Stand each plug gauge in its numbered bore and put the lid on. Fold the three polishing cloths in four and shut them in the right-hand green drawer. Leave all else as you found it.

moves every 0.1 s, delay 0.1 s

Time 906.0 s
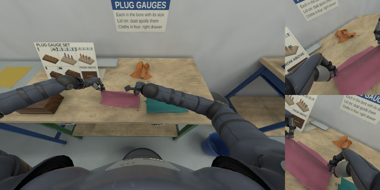C554 R489629347470595506492492599000t516543624i525550625m507552626r490543556l478541551e584598299 L431629354526597501476507403000t518458625i525449626m505454624r490457556l478458551e368563268 E500554

R502513511e500499501 L502513512
R502512509499500500500 L502513511499500500500
R502511508496501500500 L501512509496500501500
R501511507494501500500 L501511508494501501500
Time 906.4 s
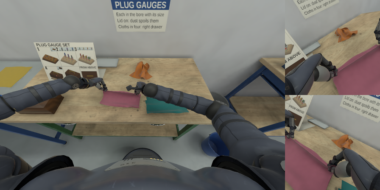C554 R490635351470595505492492599000t516543624i525550625m507552626r490543556l478541551e584598299 L432634359526597500476506403000t518458625i525449626m505454624r490457556l478458551e370566273 E500554

R502510507493501501500 L501510508493501501500
R502510506492501501500 L500510507492501501500
R501509505492501501500 L501510506492501501500
R501508504492501501500 L501509505493501501500
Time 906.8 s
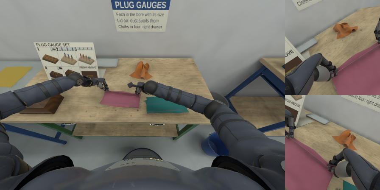C554 R491639354470595495494503600000t516543624i525550625m507552626r490543556l478541551e582598299 L433639362525596489475496403000t518458625i525449626m505454624r490457556l478458551e374568279 E500554

R501506503494501501500 L501506503495501501500
R501504502 L500503502497501501500
R500502500499501500500 L500501501498501500500
L500500500
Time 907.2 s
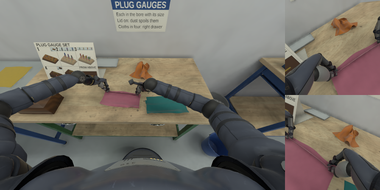C554 R491642355468594488495511599000t516543624i525550625m507552627r490543556l478541551e581598300 L433642363523595481473488404000t518457625i525449626m505454624r490457556l478458551e377569283 E500554

R500501500
hold
Rt502529485 Li496510496
Rt501521490i496491496m498489493r500499502l500499501 Lt498490496i497506498m501501499r500501502l500501501
Rt500505497i498501499m499499497r500499503l501499503 Lt498500498i499498500m501493500r500502506l501501503
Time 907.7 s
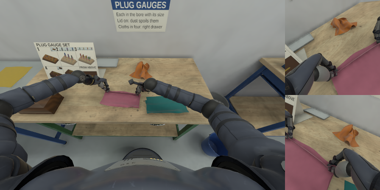C554 R491642355468594488496512599000t516543624i525550625m507552627r490543556l478541551e580598300 L433642364524595480473487405000t518457625i525449626m505454624r490457556l478458551e377569283 E500554

Rt499494500i500509501m499506499r500498508l501498507 Lt498507499i500493500m501488501l501502507
Rt499492500i500509500m500507499r500499505l500499505 Lt497508499i499496498m501487501r500501508l500501505
Rt498491501m500506500l500499503 Lt496508500i499493498m501489502r500501505l500501503
Rt499495501i500502500m500503500r500500502l500500502 Lt498503500i500495499m501496500l500500502
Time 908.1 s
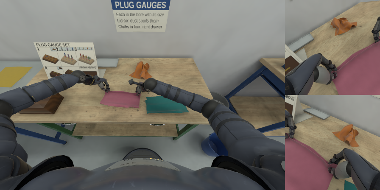C554 R491642355468594488496512599003t516539624i524557626m506556625r490541562l479539556e580598300 L433642363524595480473487405002t516462624i524445626m506444625r490459562l479460556e377569283 E500554

Rt500499500 Lt500501500i500497500m500501500
Rt500497500i500502500m500502500r500500502 Lt500502501i500498501m500499500r500500501l500500502
Rt500498500r500500502l500500502 L500500501t500502500
R500500502t500496500i500503500m500503500 L500500502t500505500i500496500m500495500
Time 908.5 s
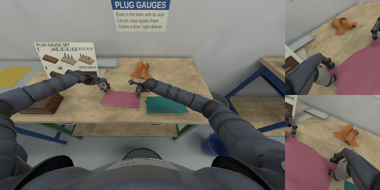C554 R491642355468594488496512599010t515534624i524560626m506560625r490541564l478539558e580598300 L433642363524595480473487405010t515466624i524440625m506441625r490460566l478460558e377569283 E500554

R500499504t500497500i500503500m500504500r500499501 L501500503i500497500
R500498504t500497500i500503500r500499501l501500500 L501499504i500497500m500497500
R500497504t500496500i500504500m500504500 L500497505t500503500i500497500m500497500
R500497505m500503500 L500496505t500504500i500496500m500496500
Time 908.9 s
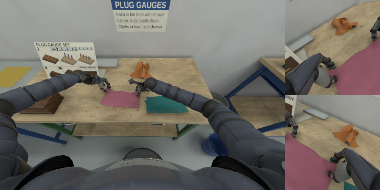C554 R491642356468594488496512599019t515530624i524564626m506564625r490540566l478539560e580598300 L433642365524595480473487405019t515470624i524436625m507436625r490460566l478461559e378570284 E500554

R500494505t500496500i500503500m500503500 L500494504
R500491504t500497500i500503500m500503500 L500491504t500503500i500497500m500497500
R500488503 L500488504e500492503
R500485502 L501485503
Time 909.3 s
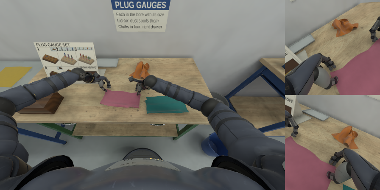C554 R491640358468594488496512599026t515526624i524567626m506568625r490540566l479539559e579597301 L433640367524595480473487405027t515474624i524432625m507432625r490460566l478461559e378569285 E500554

R500482500 L501482500
R500483498 L500482498
R500489498 L499489498
L500496499
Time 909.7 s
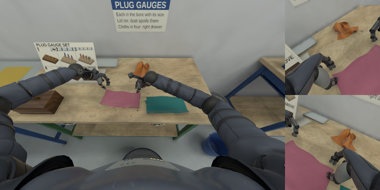C554 R491633358468594488496512599029t515525624i524569626m506569625r490540566l479539559e580594303 L433633367524595480473487405028t514475624i524431625m507431625r490460566l478461559e377566285 E500554

hold
hold
R501500499501499500500e503497501
R503500496502498499500 L501500499501501500500t501501500i500499500
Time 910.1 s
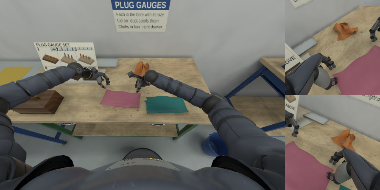C554 R491632358468594488496512599029t515525624i524569626m506569625r490540566l479539559e580594303 L433632367524595480473487405028t514475624i524431625m507431625r490460566l478461559e377565285 E500554

R505499492505497499500 L502500498501503500500
R507500487507496499500 L503500497501505500500m500499500
R509500482510495498500 L505500497501507501500
R511500479512494497500 L507500496502508501500t500501500i500499500m500499500
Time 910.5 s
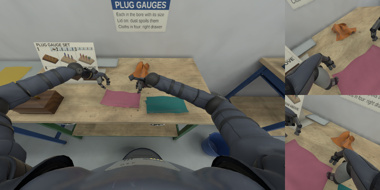C554 R493632355470595493492505600029t515525624i524569626m506569625r490540566l479539559e584594302 L434632366523595480469488406030t515475624i524431625m507431625r490460566l478461559e377566284 E500554

R512500477513493497500 L508500495503509500500
R513500476513492497500i500499500 L508501495503511500500t500502500i500499500m500499500
R513500475514492497500 L508501495503512500500i500499500
R513500475514492497500 L509501494503512500500t500502500i500499500m500498500
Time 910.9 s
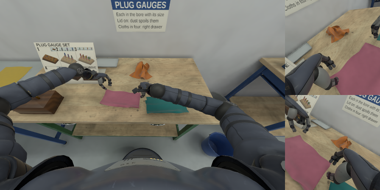C554 R498632346474596508482487597029t515525624i524569626m506569625r490540566l479539559e593596295 L436632365519596481456491411031t515476624i524430625m507430625r490460566l478461559e378567285 E500554

R513501475514492497500e523501481 L509501494503512500500i500499500
R513502475514492497500t500501500m500499500 L509501494503513501500i500499500
R513502475514492497500 L509500494503513501500t500501500i500499500
R513502475514492497500 L509500494502512500500t500502500i500498500m500499500
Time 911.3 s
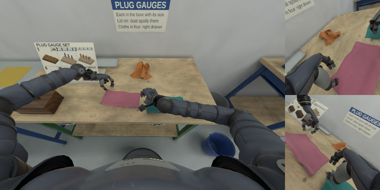C554 R504632336477594526470468590028t515525624i524568626m506569625r490540566l479539559e602597287 L440633362515597482441495420035t515478624i524429625m507428625r490460566l478461559e378568285 E500554

R514503475514492498500 L509501494502512500500
R515505473514493499500 L509501494503512500500m500498500
R519507467513494502500e526498462 L508501494503512500500
R522508461511495506500e529494455 L509501494503512500500t500501500i500499500
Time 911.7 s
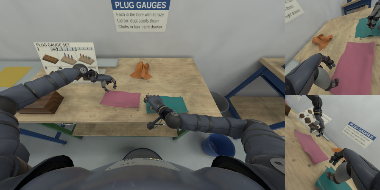C554 R510633326476587542459451577027t515526624i524568626m506568625r490540566l479539559e612599274 L444633360512598484427497432038t515480624i524427625m507427625r490460566l478461559e379570286 E500554

R523510459511495508500e527492451 L509501494503512501500
R523512459511495508500e523489453 L509500493503513501500t500502500i500498500m500499500
R523514459511495507500e519487460 L508500494503513500500i500499500
R522516460511496507500e514487469 L508501495503512500500i500499500m500498500
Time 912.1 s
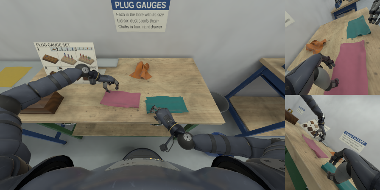C554 R518636310465576554459435564027t515526624i524568626m506568625r490540566l479539559e623595255 L447633357508599486416499446040t515480624i524426625m507426625r490460566l478461559e381571287 E500554

R521521463512496508500e508493479 L508502495502512500500
R519525467512497508500 L509501495503512500500t500501500i500499500
R516528474511503507500 L509501494503512500500e504500505
R511529481510509506500 L509500494503512500500t500502500i500498500m500499500
